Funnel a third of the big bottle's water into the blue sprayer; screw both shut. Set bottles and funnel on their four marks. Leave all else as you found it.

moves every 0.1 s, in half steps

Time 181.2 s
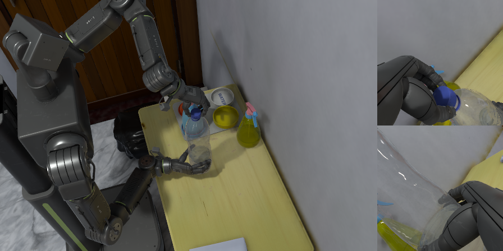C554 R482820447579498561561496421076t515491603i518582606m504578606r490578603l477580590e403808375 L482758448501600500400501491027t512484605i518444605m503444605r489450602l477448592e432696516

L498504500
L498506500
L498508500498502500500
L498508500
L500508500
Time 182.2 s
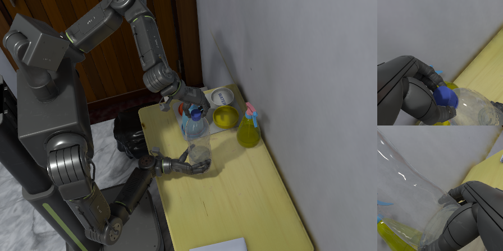C554 R482820447579498561561496421076t514491603i518582606m504578606r490578603l477580590e403808375 L482759448501600499400500492027t513484605i518444605m503444605r489450602l477448592e433697516

hold
R500498500500490500500t495512501i501488502m501492500 L498500500500510498500t501474493i499514496
R500498498500478500500t495515502i501486502r500495500 L498500500500524498500t502468489i499517494m501510496
R504498498500456500500t495516502i500485502m501491500 L498500502500548500500i499518494
R506498496498440500500 L498500502500566500500m501511496
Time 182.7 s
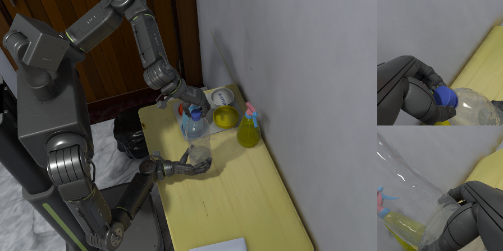C554 R482820448568498573573497432076t513492603i518581606m504578606r489578603l477580590e405806369 L482759448500600499400501510027t513483605i517444605m503444605r489450602l477448592e432698519

R506498496498428498500 L498500502500578500500e486530554
R506498496500424498500i500486502r501494500 L498500500500582500500
R506498496500422498500 L496500500500586500500
R508498498498420500500e604424438 L496500500500588500500
R510498498498418500500e620414456 L498500502500590500500
